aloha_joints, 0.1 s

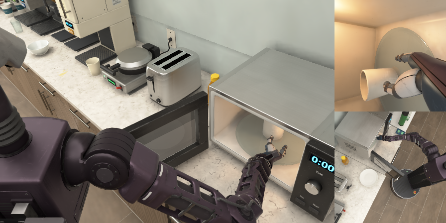R joints -13 49 4 69 -69 -13 -100, 441 -588 128, 98 -7 18, 8 -72 -69, 63, tips 14 41 101, 20 109 93, 1 126 88, -11 63 102, -23 59 91. Torso joints 865. Camera -300 -331 896, 76 10 -64, 5 -99 -10
[-0.226, 0.860, 0.061, 1.206, -1.202, -0.220, -1.741, 0.79, 0.014, 0.041, 0.101, 0.020, 0.109, 0.093, 0.001, 0.126, 0.088, -0.011, 0.063, 0.102, -0.023, 0.059, 0.091, 0.865]

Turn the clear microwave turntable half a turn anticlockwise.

[-0.155, 0.852, 0.052, 1.114, -1.220, -0.176, -1.718, 0.82, 0.014, 0.041, 0.102, 0.021, 0.109, 0.093, -0.007, 0.131, 0.082, -0.011, 0.063, 0.102, -0.023, 0.059, 0.091, 0.865]
